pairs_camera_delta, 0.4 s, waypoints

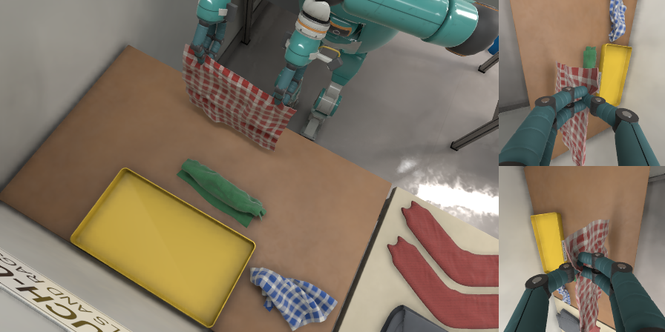R -104 -245 708, -30 68 67, 40 -55 74, 0, tips 0 -6 142, 12 3 144, -12 2 144. L 68 -150 687, -30 69 66, -39 54 -74, 0, tips 0 9 144, 12 0 145, -12 0 145. Base. Camera 1669, 7 -32 -95

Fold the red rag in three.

R: position x=-1 y=+0 z=+1 rotation rx=-0.1 ry=+0.0 rz=+0.1 thumb thumb_x=+0 thumb_y=+18 thumb_z=-10 index index_x=+0 index_y=-14 index_z=-8 middle middle_x=+0 middle_y=-13 middle_z=-7 | L: position x=+0 y=+1 z=+1 rotation rx=+0.0 ry=+0.0 rz=-0.2 thumb thumb_x=+0 thumb_y=-22 thumb_z=-13 index index_x=+0 index_y=+17 index_z=-9 middle middle_x=+0 middle_y=+15 middle_z=-8 | base forward=+0 left=+0 turn_left=+0.0
